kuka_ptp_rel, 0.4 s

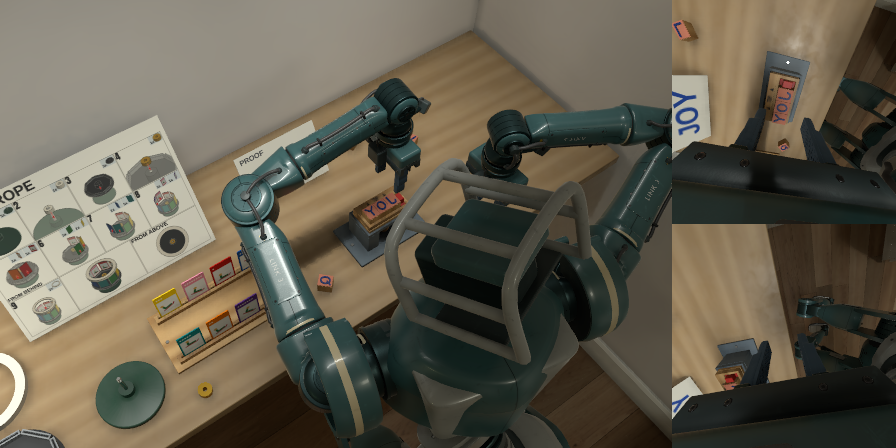R joints 123 58 -98 133 -63 93 -29, 296 -196 166, -1 -1 -100, -97 -24 1, 38. L joints 105 7 -81 86 105 -102 4, 412 -39 192, -1 0 -100, -98 -22 1, 50. Torso joints 256. Base. Camera -296 340 1242, 51 -19 -84, -37 -93 -1

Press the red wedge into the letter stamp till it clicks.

END
